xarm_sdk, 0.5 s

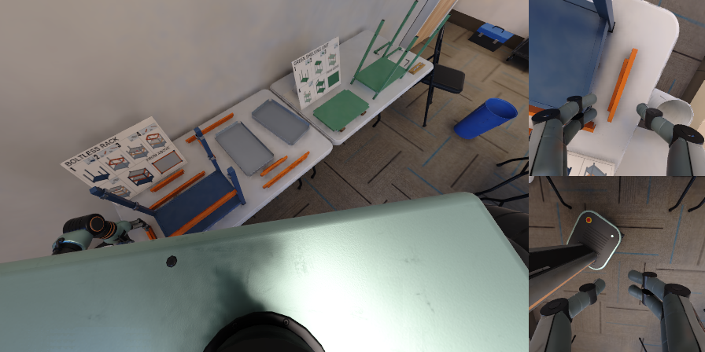R 123 -242 209, -3 7 -100, 59 -80 -7, 31, tips 0 -25 145, 12 23 146, -12 23 146. L 274 516 136, 0 -4 -100, -72 69 -2, 54, tips 0 36 145, 12 -35 146, -12 -35 147. Base. Camera 109 -7 930, 41 -6 -91, -15 -99 0
right.set_servo_cartesian([123.2, -242.1, 209.5, -175.9, -1.0, 36.2])
right.set_gripper_position(208)
right.move_thumb(0.0, -24.7, 145.0)
right.move_index(11.5, 23.3, 146.2)
right.move_middle(-11.5, 23.3, 146.2)
left.set_servo_cartesian([273.8, 515.6, 136.3, -178.7, -1.6, -133.7])
left.set_gripper_position(366)
left.move_thumb(0.0, 36.1, 145.0)
left.move_index(11.5, -35.3, 146.1)
left.move_middle(-11.5, -35.5, 147.0)
base.move(0.0, 0.0, 0.0)

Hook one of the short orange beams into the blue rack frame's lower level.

right.set_servo_cartesian([123.8, -242.4, 209.2, -175.9, -1.0, 36.2])
right.set_gripper_position(212)
right.move_thumb(0.0, -25.0, 145.1)
right.move_index(11.5, 24.0, 146.1)
right.move_middle(-11.5, 24.0, 146.1)
left.set_servo_cartesian([274.5, 533.8, 87.6, -179.9, -0.2, -149.1])
left.set_gripper_position(364)
left.move_thumb(0.0, 36.1, 144.7)
left.move_index(11.5, -35.4, 146.0)
left.move_middle(-11.5, -35.4, 147.0)
base.move(0.0, 0.1, 0.0)
